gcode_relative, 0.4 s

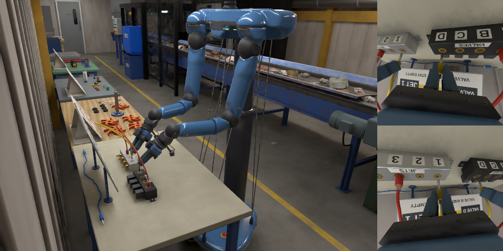R 594 -66 109, 69 15 -71, -22 98 0, 14. L 612 72 110, 63 -33 -71, 46 89 0, 14. Base. Camera 1111 1211 795, -52 -77 -37, -83 56 1

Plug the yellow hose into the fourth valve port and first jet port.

T1 G91 G1 X-0.3 Y-0.7 Z-14.1 A0.0 B0.0 C0.0 S0.4
T2 G91 G1 X1.2 Y-0.5 Z-14.0 A0.0 B0.0 C0.0 S0.4
